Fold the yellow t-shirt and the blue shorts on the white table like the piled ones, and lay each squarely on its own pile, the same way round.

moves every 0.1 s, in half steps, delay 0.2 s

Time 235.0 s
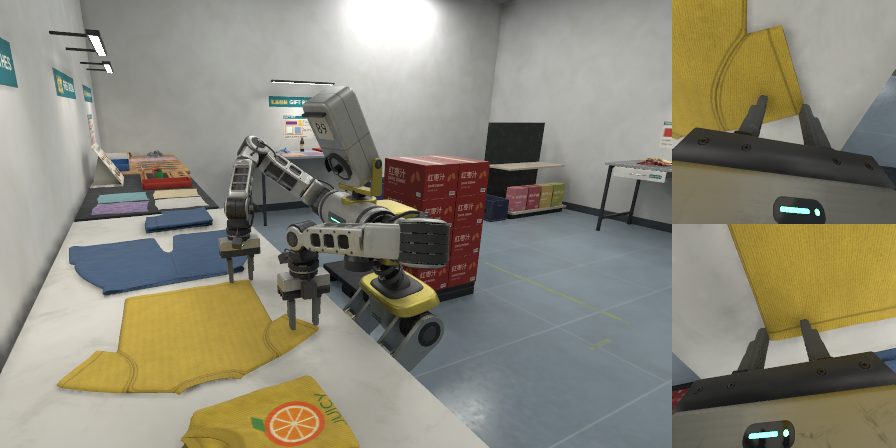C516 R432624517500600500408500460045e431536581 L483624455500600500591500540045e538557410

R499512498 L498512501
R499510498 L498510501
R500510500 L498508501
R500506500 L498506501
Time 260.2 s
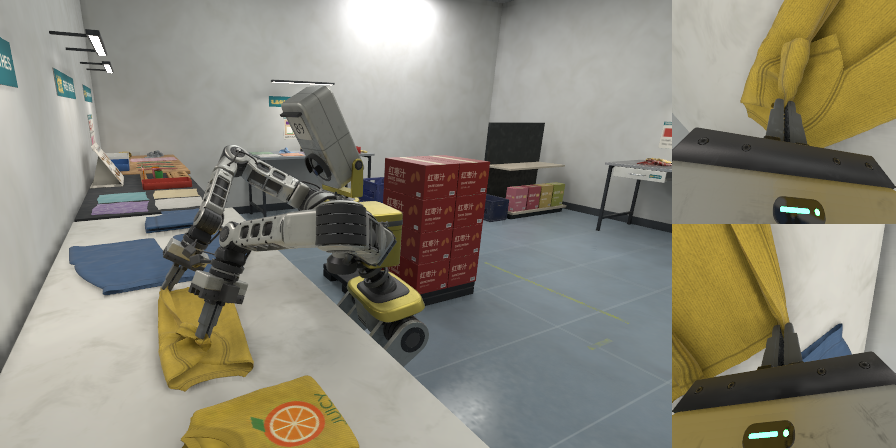C516 R385622496448582477425443467004e417543573 L431619432470588464556547568004e503550409

L500504500
L500500500
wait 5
R501500502503500496518 L501498502502500499518
R503498501504500491500 L501498502505498497500
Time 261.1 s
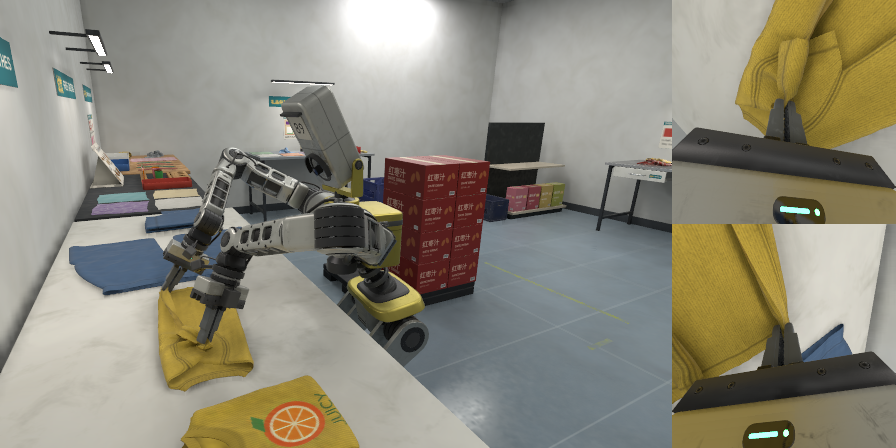C516 R385622496448582477425443466004e415545573 L432621432470588464556547568004e502551409

R505498502505502488500 L502498503505498497500
R506498503505502488500 L503500505506500494500
R507500505505500488500 L505500509506500494500
R507500505507500487500 L508500509508500493500
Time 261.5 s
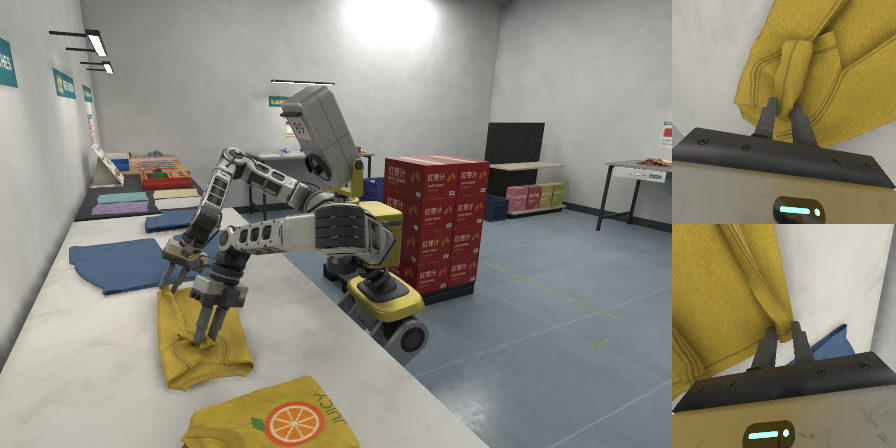C516 R385622496452585479422448466022e415545573 L432621432472590466556544570022e502551409

R511500503507500484500 L509502511511500491500
R514500504508498482500 L510504513513500490500
R516502507508498482500 L512504516512500489500
R517504509508500482500 L515504519514500488500
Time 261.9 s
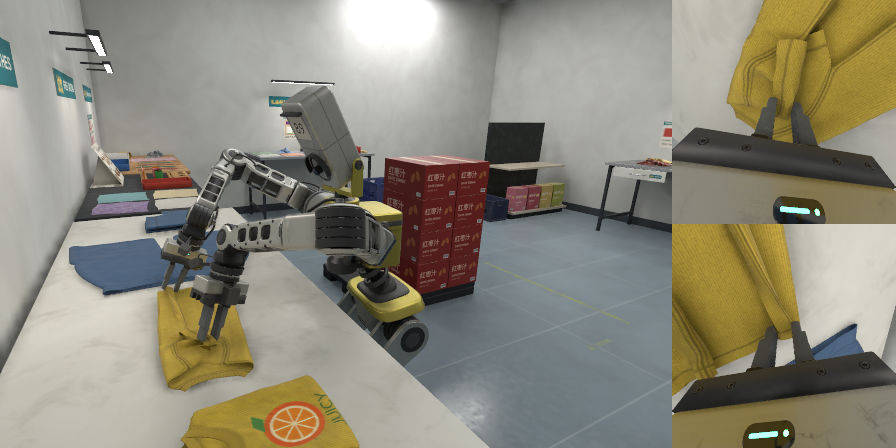C516 R387622497461591483417458464022e415546573 L433621434477593472559536572022e503551409

R518504508508500482500 L516504521515500489500
R517502506508500482500 L516502521513500490500
R518502508507500484500 L515500523513500490500
R519504510507500484500 L516500525511500491500
